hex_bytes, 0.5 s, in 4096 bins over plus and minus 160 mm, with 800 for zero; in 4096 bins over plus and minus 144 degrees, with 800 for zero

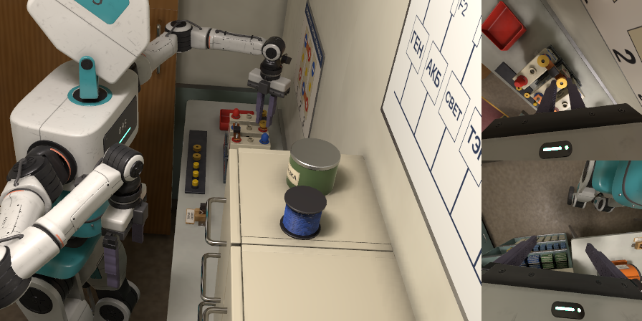R -158 965 938, 0 100 0, 23 0 97, 128. L 175 1066 1695, 0 100 -1, 87 0 -49, 26. Base. Camera 1253, 5 59 81, 100 -9 0

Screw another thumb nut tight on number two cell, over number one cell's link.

8008008008008008000007FE8008047FF803971B73800800800
